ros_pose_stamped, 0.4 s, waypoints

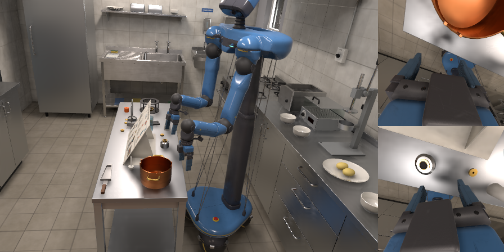R 414 -66 97, 16 3 -99, 18 -98 0, 80. L 467 380 117, 0 0 -100, 2 -100 0, 94. Base. Camera 969 1617 962, -34 -84 -42, -94 35 7
right_pose: {position: {x: 0.4138, y: -0.0662, z: 0.0974}, orientation: {x: -0.993, y: -0.092, z: -0.080, w: 0.008}}
right_gripper: {position: 0.0800}
left_pose: {position: {x: 0.4674, y: 0.3804, z: 0.1173}, orientation: {x: 1.000, y: 0.009, z: -0.001, w: 0.000}}
left_gripper: {position: 0.0940}
base: {forward: 0.0000, left: 0.0000, turn_left: 0.000}

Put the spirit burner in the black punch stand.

right_pose: {position: {x: 0.4573, y: -0.0263, z: 0.0950}, orientation: {x: -0.992, y: -0.096, z: -0.076, w: 0.007}}
left_pose: {position: {x: 0.4675, y: 0.3803, z: 0.1173}, orientation: {x: 1.000, y: 0.009, z: -0.001, w: 0.000}}
